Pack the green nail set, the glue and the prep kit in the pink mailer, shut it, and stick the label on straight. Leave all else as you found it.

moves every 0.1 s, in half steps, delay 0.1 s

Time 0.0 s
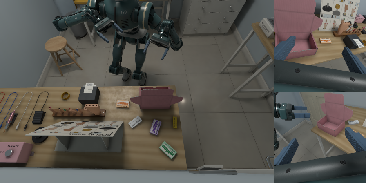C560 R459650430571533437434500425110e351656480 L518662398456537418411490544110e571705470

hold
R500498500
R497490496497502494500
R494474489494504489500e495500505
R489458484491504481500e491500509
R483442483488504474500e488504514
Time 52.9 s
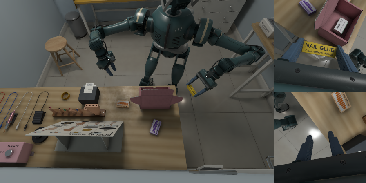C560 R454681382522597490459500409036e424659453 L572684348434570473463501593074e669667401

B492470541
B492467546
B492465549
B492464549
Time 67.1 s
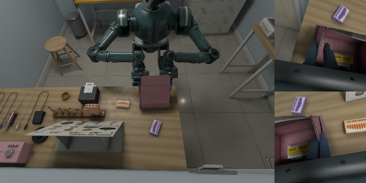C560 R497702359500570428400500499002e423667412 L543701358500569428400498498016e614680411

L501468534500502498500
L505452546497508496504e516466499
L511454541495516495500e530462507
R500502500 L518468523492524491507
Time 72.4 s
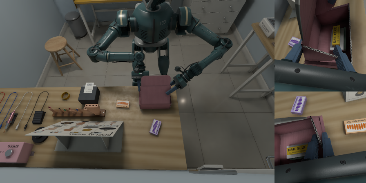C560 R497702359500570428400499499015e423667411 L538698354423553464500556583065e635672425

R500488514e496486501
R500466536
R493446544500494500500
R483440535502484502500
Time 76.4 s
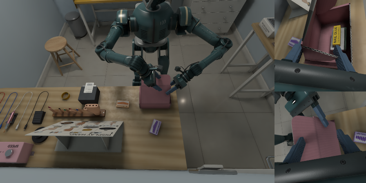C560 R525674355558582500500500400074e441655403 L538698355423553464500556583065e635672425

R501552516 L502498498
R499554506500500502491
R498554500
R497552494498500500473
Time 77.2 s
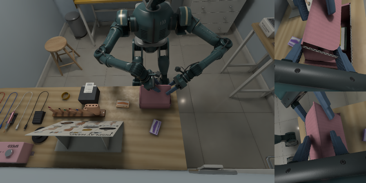C560 R525690358559581499500499400045e437664404 L539699354423553464500556583065e635672425

hold
hold
L500498500502502500521
R498514500
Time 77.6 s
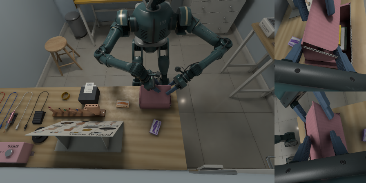C560 R525691358559581499500499400045e437664404 L539699354423553464500556583065e635672425

L500502500502500498500
hold
hold
hold
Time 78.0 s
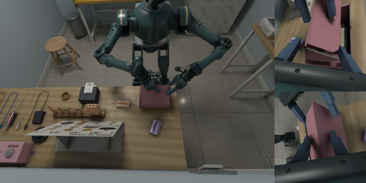C560 R525691358558581499500499400045e437664404 L538698354423553464501556583086e635672425

L507498503
L520488509
L530482511
L530480511
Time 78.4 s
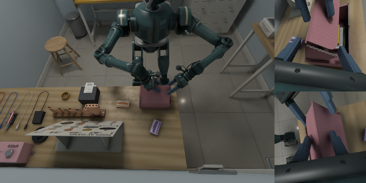C560 R525691358558581499500499400045e437664404 L541696356423554465501556583086e636672426

R498512500496500503500 L522486509
R499520504486500502500 L513492506504500501500
R498526511478500502500 L509496505508500501500
R498528512474500502500 L509496503508500499500
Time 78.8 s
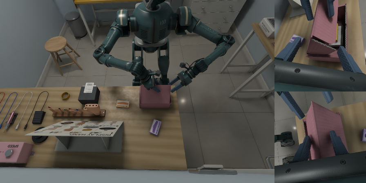C560 R525693359558581493500492400045e435665405 L545694358423554466500554584086e639670430

R498528512472500503500 L511494502510500498500
R498530512472500503500 L511494506512500500500
R498530511470502503500e474508514 L511494506512500500500
R498530511470502501500e476504514 L513494506512500500500
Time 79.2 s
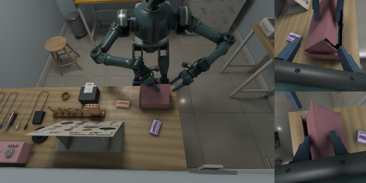C560 R526698363558578477500472404045e429667408 L547692359423556470501548588086e640669430

R497530509470500501500e480510513 L513492506512500500500
R497530509472500501500 L513492508512500500500
R497524509484500501504 L513492508514500500500
R498516512506500501500 L513494506514500498500
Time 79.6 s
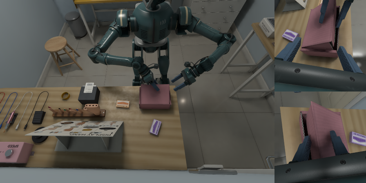C560 R525703365558571461499452412046e424669411 L550691361423559475501540592086e640668431

R498510512523500502510 L511492506512500498500
R500508512529500501500 L511492508512500500500
R500508512531500501506 L513492508512500500500
R500510512529500501500 L513492506512500500500
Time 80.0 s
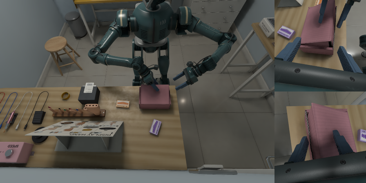C560 R525705368558577471500465406062e424670411 L553689362423561481501531595086e641667431

R502512510524500500504 L513492506512500500500
R502516510522500500500 L513494506512500500500
R500522510518500501500 L511494506510500498500
R499530506512498500500 L509496505510500498500
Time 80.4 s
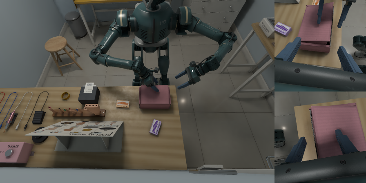C560 R525707370557580484499481402069e426670410 L555687364423562486501523597086e641666431

R501536504508498501500 L507496505508500499500
R500534500 L505498503506500499500
R500524500 L504498501
R500522500 L502500500502500500500
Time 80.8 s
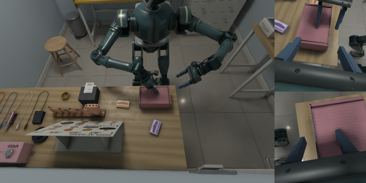C560 R525711370558581488500485401068e427673410 L557686365424564489501518598086e641665431

hold
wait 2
R500520500
L501502496
hold
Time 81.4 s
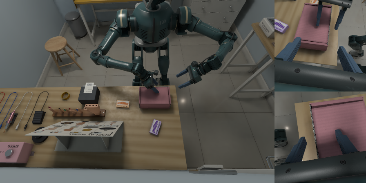C560 R525712370558580487500483401068e426673410 L557686365424564489501518598086e641665431

hold
hold
R500488500
R496456501507500503494
R479422495499500504500
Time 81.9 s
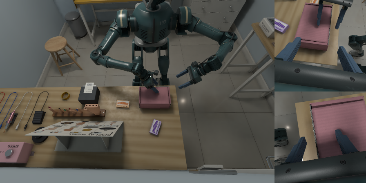C560 R525710370557581488500485401068e426673410 L557687364424564490501517598086e641665430

R454414493493500507484
R427430488487500510500
R410448480484498513489
R401456480482498513500e445466537
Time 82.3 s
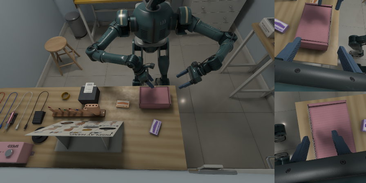C560 R514694368553583483501479402048e422664412 L557686364424564489501517598086e641665430

R403458479482498513493 Le500498500
R416466483484498513500
R435474486487498510500
R462486492493500507500
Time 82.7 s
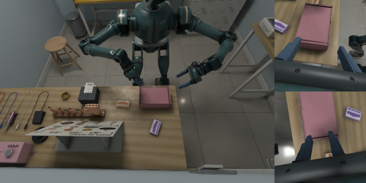C560 R495686364546585473505467406036e411658420 L557686364424564489501517598086e641665430

hold
hold
hold
hold
B500501499
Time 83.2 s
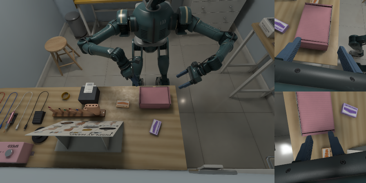C560 R492685364544585471506465406036e409657422 L557687364424564489501517598086e641665430

B499503491
B498507475
B498511457
B497515443
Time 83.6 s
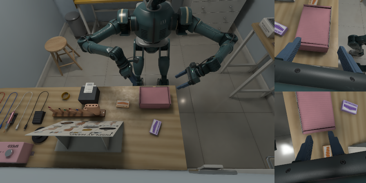C560 R488685366542585469502465406036e409657426 L553686363423564493505517598086e640665427

B496518435
B496519432
B496518434
B497516442
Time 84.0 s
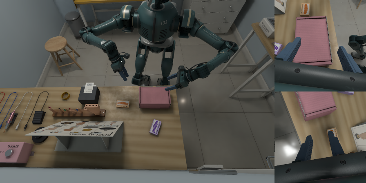C560 R473685375536585462484465408036e406657448 L536686361423564508524517596086e634665408

B497512455
B498507473
hold
hold
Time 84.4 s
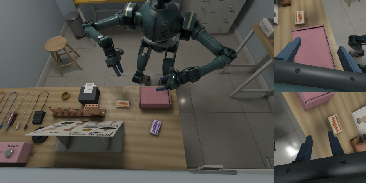C560 R465685383531585458473465410036e407657465 L526686361425564516535517592086e627665394

hold
hold
hold
R472500504497500505500 L512502496502496498492
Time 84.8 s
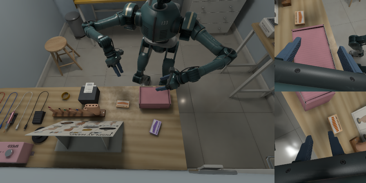C560 R465685382531585458474465410036e407657465 L526686361425564516534517592086e627665394

R440502508494500511500 L523506494501492496478
R415502512490498516500 L535508492503488495500
R405502513489498518500 L541512489503486493478
R399502514489498518500 L547512488505484493500
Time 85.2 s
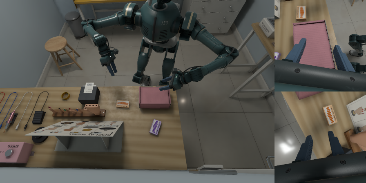C560 R452685384525585454478459412036e404658471 L531688360425565512529515595060e630665397

R399504514489498518500 L547512488505482493479
R399502514487498518500 L549512488505482493500
R401502514487500518500 L549514488505482491478
R399502514489500520500 L549514488505484491500
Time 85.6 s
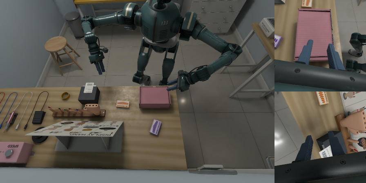C560 R431686387515583446485448416036e401659484 L542690357428569505517510598030e636664402

R401508512489498520500 L549512488505484493483
R407526511489498520500 L546512486503484493500
R417542511487500518500 L541510489503486493490
R437548508490500516500 L533510493503488493500
